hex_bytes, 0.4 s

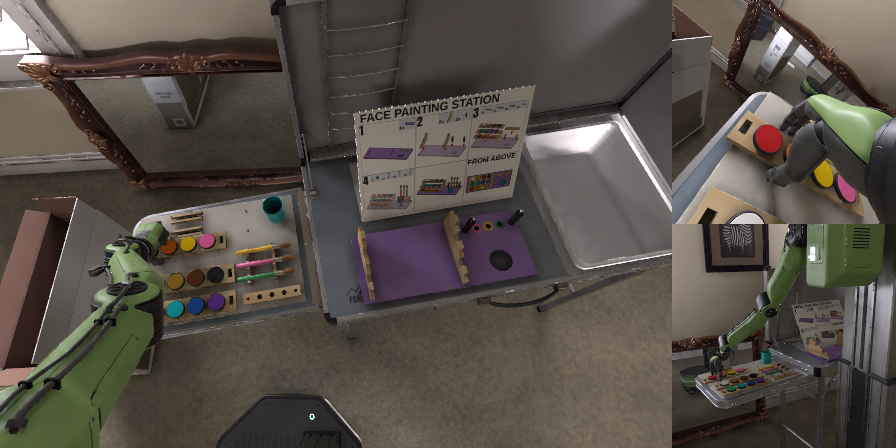R -505 930 347, 0 100 0, -17 0 98, 63, tips 15 8 124, 24 86 125, 6 86 125, -10 40 66. Base. Camera 1691, -2 91 41, 100 2 0

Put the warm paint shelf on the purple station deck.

80080080080080080074B7FF84C8008007BD8008077B8807800800800800800800
